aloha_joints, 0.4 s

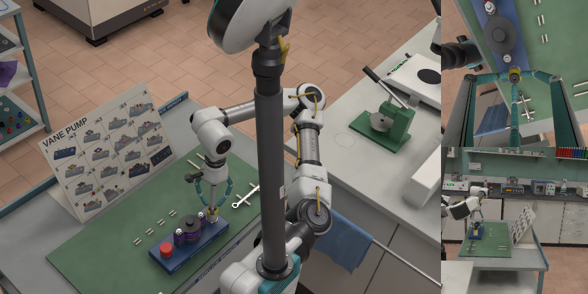R joints 123 53 -89 128 -68 97 -55, 365 -143 107, 0 0 -100, 66 -75 0, 30, tips 0 -21 199, 19 11 200, -18 11 200. Torso joints 211. Camera -281 596 1375, 45 -53 -72, -73 -68 5
[2.150, 0.920, -1.552, 2.227, -1.179, 1.689, -0.957, 0.17, 0.000, -0.021, 0.199, 0.019, 0.011, 0.200, -0.018, 0.011, 0.200, 0.211]

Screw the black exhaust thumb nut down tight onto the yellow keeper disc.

[2.072, 0.915, -1.465, 2.229, -1.200, 1.731, -1.713, 0.12, 0.000, -0.017, 0.199, 0.015, 0.008, 0.200, -0.015, 0.008, 0.200, 0.210]
